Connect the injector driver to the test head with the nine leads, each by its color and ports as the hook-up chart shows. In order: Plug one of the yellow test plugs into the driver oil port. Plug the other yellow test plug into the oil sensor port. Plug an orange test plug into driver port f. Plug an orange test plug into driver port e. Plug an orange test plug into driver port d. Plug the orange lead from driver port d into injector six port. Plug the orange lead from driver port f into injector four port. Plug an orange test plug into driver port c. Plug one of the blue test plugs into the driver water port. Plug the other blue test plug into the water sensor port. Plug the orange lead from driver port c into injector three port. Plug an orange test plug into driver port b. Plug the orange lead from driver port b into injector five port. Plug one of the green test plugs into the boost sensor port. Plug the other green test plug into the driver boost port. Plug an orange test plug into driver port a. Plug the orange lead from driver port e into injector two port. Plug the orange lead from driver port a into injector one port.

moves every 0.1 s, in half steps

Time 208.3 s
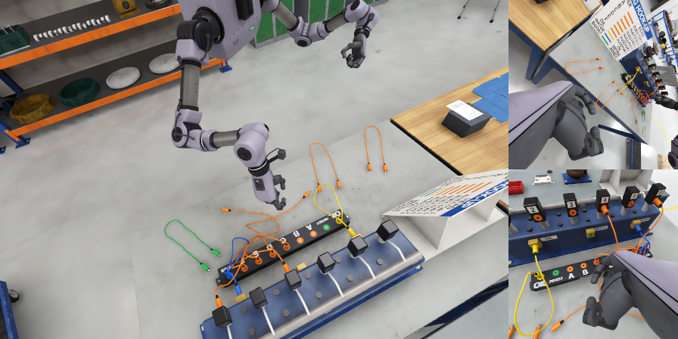C552 R500677358548583530481542411013t516527609i523566610m505543574r489540567l473537559e416651410 L579655509414518453455430555011t515472609i523435610m505456574r489460566l473462559e544659588

hold
hold
hold
hold
hold
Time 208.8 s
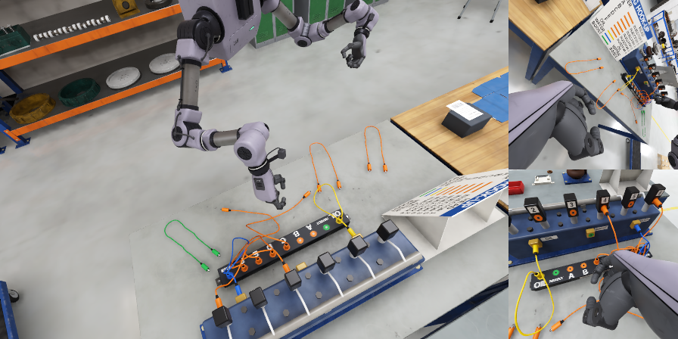C552 R500676357547583530481542411013t516527609i523566610m505543574r489540567l473537559e417651411 L579655508414518453455430555011t515472609i523435610m505456574r489460566l473462559e544659588

hold
R503504501500498500500
R512522513497486497500
R523546525493474494500
R535572540487460490500
